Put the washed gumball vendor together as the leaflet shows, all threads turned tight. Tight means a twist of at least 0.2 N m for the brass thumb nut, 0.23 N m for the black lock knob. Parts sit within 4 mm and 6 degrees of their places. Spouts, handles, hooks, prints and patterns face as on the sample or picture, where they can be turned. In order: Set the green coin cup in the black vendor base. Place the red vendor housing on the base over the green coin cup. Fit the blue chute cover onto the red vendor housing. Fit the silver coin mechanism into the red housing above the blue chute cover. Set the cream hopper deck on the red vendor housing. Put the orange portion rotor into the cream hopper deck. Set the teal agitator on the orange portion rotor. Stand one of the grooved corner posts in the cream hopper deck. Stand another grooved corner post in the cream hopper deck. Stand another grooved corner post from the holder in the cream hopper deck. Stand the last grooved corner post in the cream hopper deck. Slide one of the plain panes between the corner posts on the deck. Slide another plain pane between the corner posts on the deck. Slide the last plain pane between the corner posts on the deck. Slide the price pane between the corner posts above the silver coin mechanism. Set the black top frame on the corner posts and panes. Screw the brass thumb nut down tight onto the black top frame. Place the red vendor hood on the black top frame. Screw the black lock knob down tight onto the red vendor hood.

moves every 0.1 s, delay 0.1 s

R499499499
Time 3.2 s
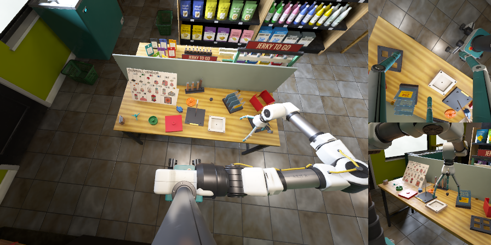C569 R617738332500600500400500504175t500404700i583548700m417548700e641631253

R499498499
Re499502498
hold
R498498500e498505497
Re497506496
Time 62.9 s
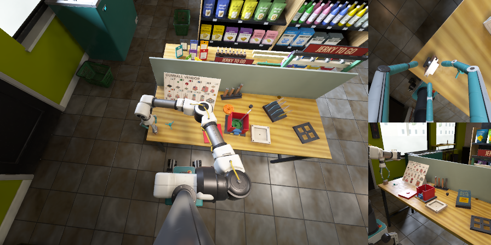C569 R439759345500600500600500510074t500457700i538522699m463522700e527675336

hold
hold
R501506499
R502514499
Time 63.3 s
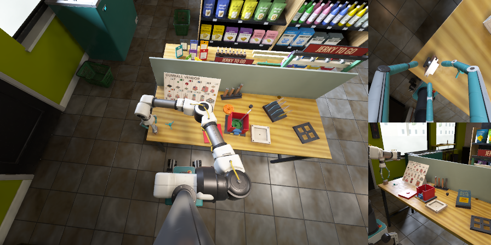C569 R439759345500600500600500509074t500457700i538522699m463522700e527675336

R501521499
R500523499
R499521499
R500517499
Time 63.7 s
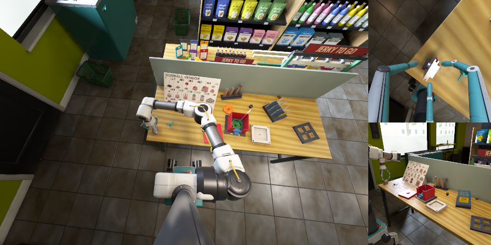C569 R440765344500600500600500509074t500457700i538522699m463522700e527679335

R500510499
R500505499
hold
hold
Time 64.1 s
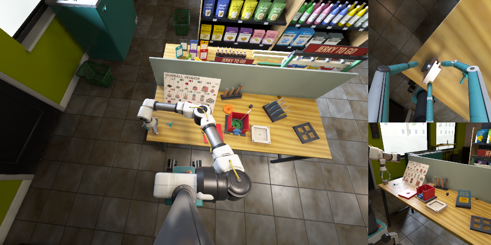C569 R440770344500600500600500509074t500457700i538522699m463522700e527681334

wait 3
Rt500505500i496497500m504497500
hold
Rt500505500i496498500m504497500
Rt500505500i496498500m504498500
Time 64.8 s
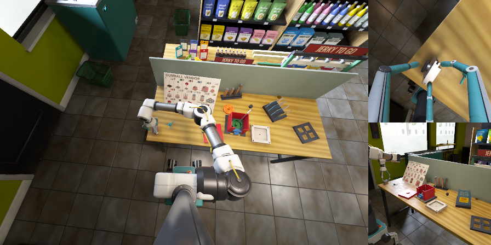C569 R440770345500600500600500509067t500461700i535520699m466520700e527681334

Rt500505500i496498500m505498500
Rt500505500i496498500m505498500
Rt500506500i496498500m504497500
Rt500506500i496497500m504497500
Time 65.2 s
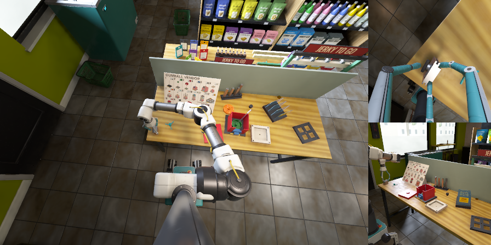C569 R440770345500600500600500509056t500467700i530518700m471517700e527681334

Rt500506500i496497500m500499500
Rt500506500i500501500
Rt500506500i500501500
Rt500506500
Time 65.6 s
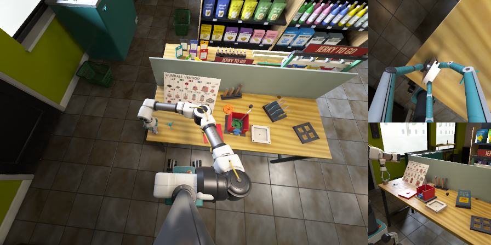C569 R440770345500600500600500509048t500475700i529516700m471516700e527681334

Rt500506500
Rt500506500
Rt500506500
Rt500506500
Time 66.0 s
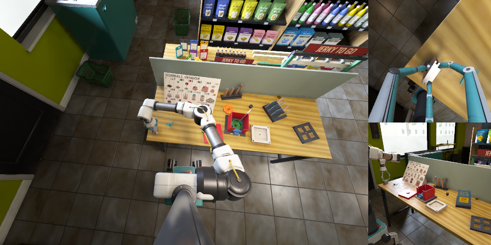C569 R440770345500600500600500509043t500483700i529517700m471516700e527681334

Rt500506500
Rt500506500
Rt500506500
Rt500506498i491495498m509496498
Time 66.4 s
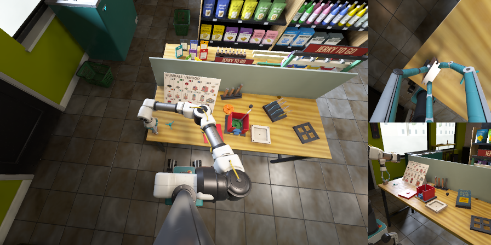C569 R440770345500600500600500509039t500490700i529517700m471516700e527681334

Rt500515493i478487493m522488493
Rt500523488i466480487m534481487
Rt500524488i464480486m535480486
hold
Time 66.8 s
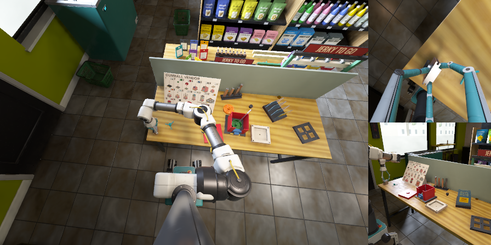C569 R440770345500600500600500509033t500493699i527515699m473515699e527681334

R501493500t500522490
R504485501500499500500m535480487
R515478503500497500500
R531476506501493500500
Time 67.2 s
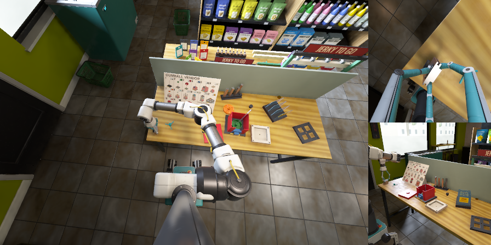C569 R441769345500600500600500509032t500495698i527516699m473515699e528680334

R546478509501490500500
R556480511500488500500
R561483511500486500500
R562484510500486499500
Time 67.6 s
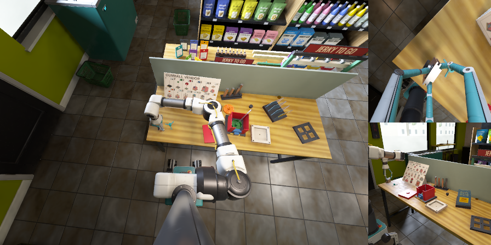C569 R455761348500600501598500520032t500495698i527516699m473515699e543675338

R563484509500486499500
R562484508500486499500
R562485506500486499500
R562485505500486499500t500521491m536481487
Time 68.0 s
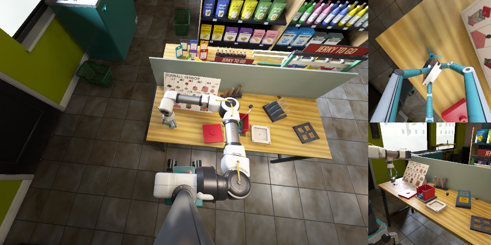C569 R477756351500600501593500537032t500495698i527516699m473515699e565670338

R562485504500486499500
R562485503500486499500
R562485501500486499500
R562485500500486499500
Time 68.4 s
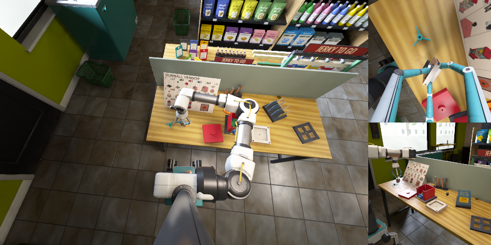C569 R500751353500600502585499553032t500495698i527515699m474515699e586665333

R562485499500486499500
R562484498500486499500i464481486
R562484496500486499500e550486464
R562485495500486499500e549486460
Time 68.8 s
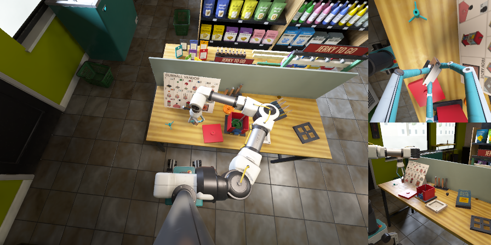C569 R520747353500600502576499565032t500495698i527515699m474515699e606661322

R561485494500486499500
R561485493500486498500
R561485491500486498500
R561484490501485499500
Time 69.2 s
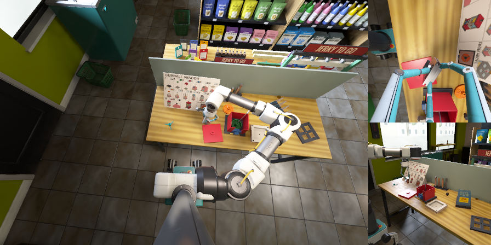C569 R545741351500600502561498579032t500495698i527516699m474515699e622657307

R561484489501485499500
R561485487500486499500
R561487486500486499500t500520491i463482486m536481486
R561489485500486499500
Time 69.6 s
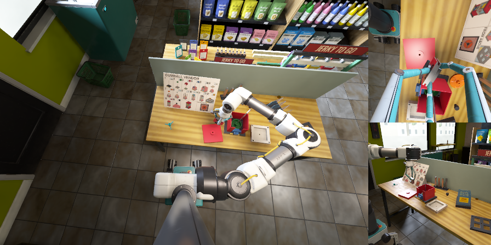C569 R567736348500600503546497589032t500495698i527516699m474515699e634655288

R561492484500486499500
R561494482500486499500
R557497483500487499500
R549500484501488498500
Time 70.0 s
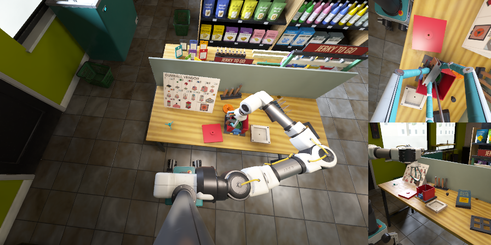C569 R587734343500600503531497595032t500495698i526516699m473515699e642654268

R536504487501491498500
R522507492500494499500
R510507496
R503505498
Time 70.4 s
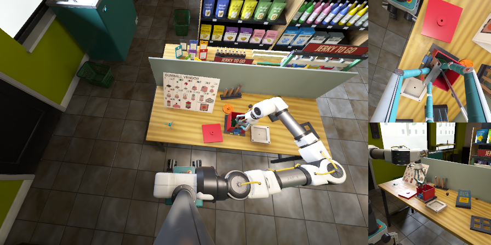C569 R604736338501600504517496598032t500495698i526516699m473515699e643655256

R500501499500500499500t500519492i464481486m537483486
hold
R498498499
hold
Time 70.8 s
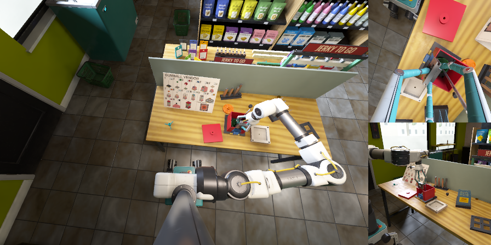C569 R605737338501600504517496599032t500495698i527516699m473515699e643655255

hold
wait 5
R498498499501500500500
R498500499502500499500
R498504499
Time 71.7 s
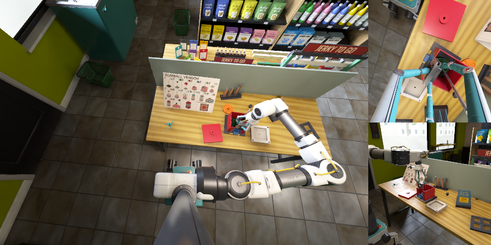C569 R605737338501600504517496599032t500495698i527516699m474515699e644655255

R499507499i462482486
R499508499
R499507500
R499504499
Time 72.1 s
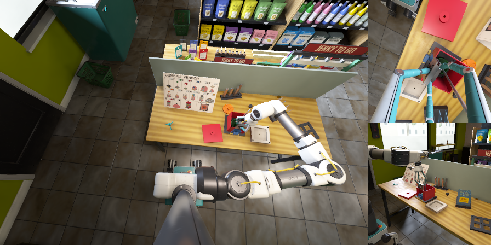C569 R605740338502600505517494598032t500495698i527516699m473515699e644655255

hold
R499499499
Rt500518493
hold
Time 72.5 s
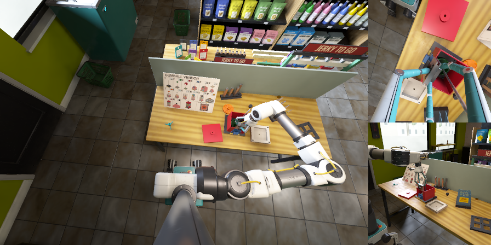C569 R605742338502600505517494598032t500495698i527516699m474515699e644655255

hold
R499504499
R499510499501500500500
R499516499
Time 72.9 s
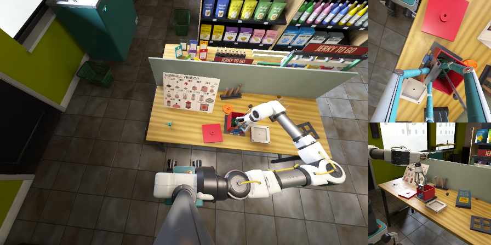C569 R605743338502600505517494598032t500494698i527516699m473515699e644655256

R499518499
R499518499
R499516499
R499513499
